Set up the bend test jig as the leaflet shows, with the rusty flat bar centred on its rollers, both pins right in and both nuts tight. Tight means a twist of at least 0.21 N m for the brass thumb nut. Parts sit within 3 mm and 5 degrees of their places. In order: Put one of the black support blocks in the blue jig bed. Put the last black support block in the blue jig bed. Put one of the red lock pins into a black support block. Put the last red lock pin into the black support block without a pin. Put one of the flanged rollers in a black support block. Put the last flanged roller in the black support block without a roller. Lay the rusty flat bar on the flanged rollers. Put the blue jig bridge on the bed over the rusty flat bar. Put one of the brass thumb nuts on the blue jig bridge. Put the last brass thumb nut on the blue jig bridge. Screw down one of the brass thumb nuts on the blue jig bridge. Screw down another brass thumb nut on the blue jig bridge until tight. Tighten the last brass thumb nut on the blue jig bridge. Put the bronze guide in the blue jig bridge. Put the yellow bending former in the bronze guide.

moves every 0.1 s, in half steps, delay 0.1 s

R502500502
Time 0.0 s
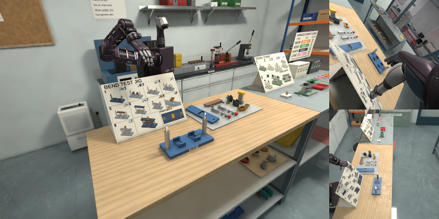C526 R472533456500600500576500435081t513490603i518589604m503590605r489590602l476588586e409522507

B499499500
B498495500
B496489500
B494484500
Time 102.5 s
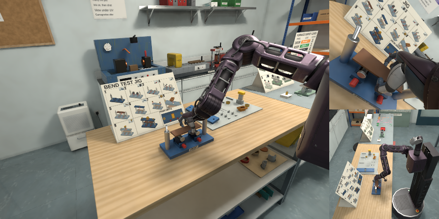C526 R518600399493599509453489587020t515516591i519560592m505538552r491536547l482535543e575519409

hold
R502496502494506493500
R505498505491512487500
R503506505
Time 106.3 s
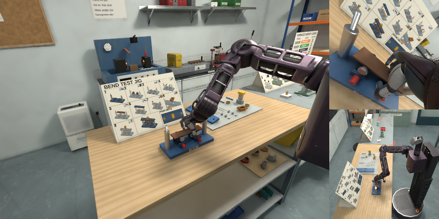C526 R520604399499600505457495590031t513509591i514570591m505536561r492534553l482533548e575522410

R499456496r500500502
R501456496r500500502
R502470498l500500501
Rr500500501
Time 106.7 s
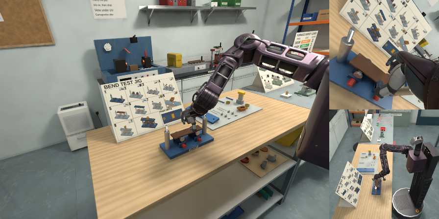C526 R520596399499600505457495590030t513510591i513569592m505536562r492534555l482533549e577518410

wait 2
R500498498
hold
Rt500499503i500502504m500500504
Rt502494509i502509511m499505519
Rt500487512i502516512m499524537
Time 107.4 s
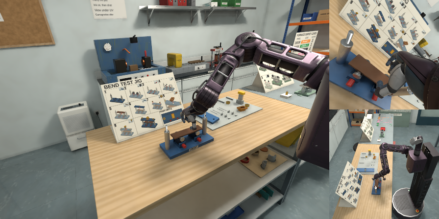C526 R520596399499600505457495590032t513509592i513571594m505536565r492534555l482533550e577517410

Rt498483509i504516508m500544537
Rt500487504i505507503m501545523
Rt500492501i504503501
Rt500497500i503501500m501516501
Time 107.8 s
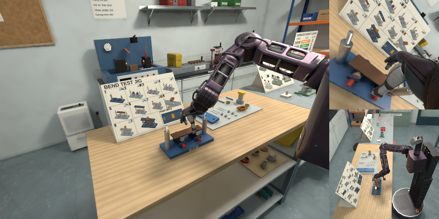C526 R520596399499600505457495590079t513492603i518587605m505579605r492534555l482533550e577517410

hold
Rt499500500m500504500
R500500500t500505501i501495501m500494499
R495500517500496500500t500504501i500495501m500499500
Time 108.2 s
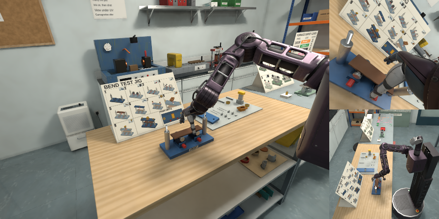C526 R520596399499600505457495590081t513490603i520589604m505589606r492534555l482533550e577517410

R492500538500488500500t500516503i500491502m500491500r500500499l501500499
R492500553500476500500t500506500i500496500m500495500r500499500l501500500e532498528
R496500558500466500500i500496500m500496500r500499500e547508541
R498500560500460500500t500499499i500499499m500497500r500500501e559520551
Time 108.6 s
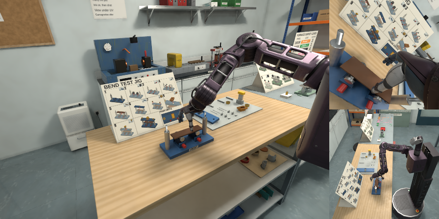C526 R518596407499600505448496585066t513501605i520580606m505581605r492534555l482533549e583518415

R502500561498458500500t500504500i500499500m500495500r500501500
R508500560498458500500t500518500i500492500m500488499r500500498l500500498
R512500559500458500500t500499500i500499500m500500499r500501500l500499500e563514538
R516500556500458500500m500503500r500500501l500500501e565522538
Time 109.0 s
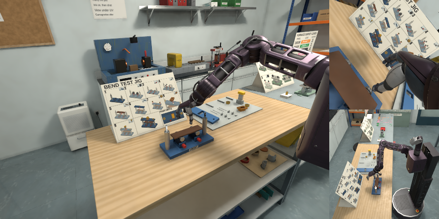C526 R519596420498600503426497567052t513509605i520575606m505573605r492534555l482533549e595521424

R520500557500458500500r500500501e562520532
R523500554500460498500e561522528
R527500554500460498500i500501500m500501500e558520523
R531500551500458500500e555526521
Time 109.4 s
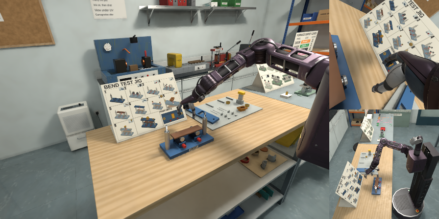C526 R523596431498600502410498544065t513500605i520578606m505578605r492534556l482533550e607526430

R533500550500458500500e553524518
R534500548500458498500e550526514
R536500548500458498500e539532512
R538502545500458498500e541538510
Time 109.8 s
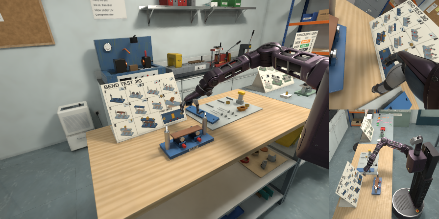C526 R530597441499600501401499517066t513500605i520578606m505579605r492534556l482533550e617531433

R540502545500458500500
R540504545500456500500
R540506545500456500500
R537510543502456500500
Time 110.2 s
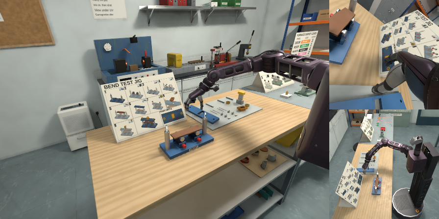C526 R537597451499600500401499489066t513500605i520578606m505579605r492534556l482533550e622540434

R537514543502458498500
R537520541502458498500
R534526538502460498500
R529540531502466500500
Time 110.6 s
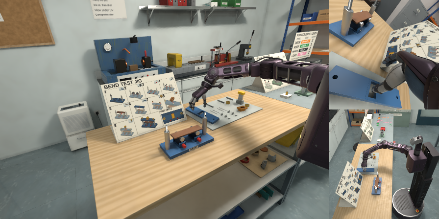C526 R545601460500600500408500461066t513500605i520578606m505579605r492534556l482533550e618547434

R521550524502474500500
R513554514
R505546505502494498500
R502528500
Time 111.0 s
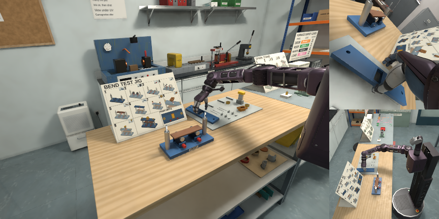C526 R549611464500600500415500448066t513500605i520578606m505579605r492534556l482533550e611554431

hold
hold
hold
R497498496500500500500
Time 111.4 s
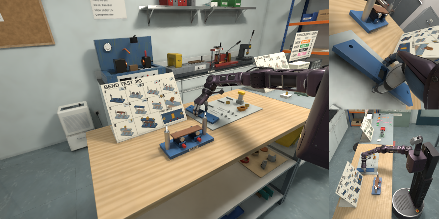C526 R549613465500600500415500447066t513500605i520578606m505579605r492534556l482533550e610555431

Rt500504500i500496500m500495500
hold
R499500496m500495500
Rt500504500i500496500m500495500
